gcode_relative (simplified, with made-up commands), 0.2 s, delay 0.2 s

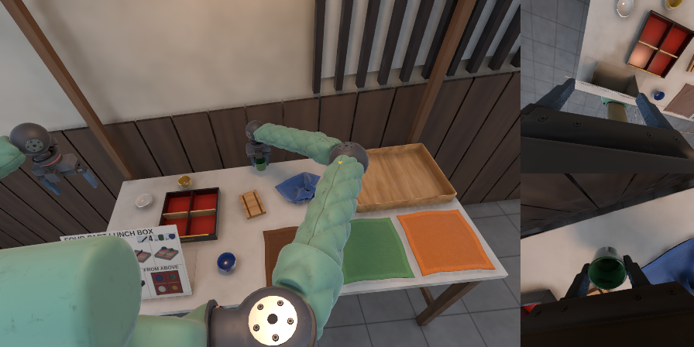R 937 -306 889, 1 0 -100, -12 -99 0, 57. L 655 321 1230, 0 0 -100, 0 -100 0, 110. Base. Camera -28 -251 1878, 67 -3 -74, -16 -98 -10

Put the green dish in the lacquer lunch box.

T1 G91 G1 X-14.9 Y37.6 Z1.0 A0.0 B0.0 C0.0 S53.5
T2 G91 G1 X0.5 Y0.5 Z-0.4
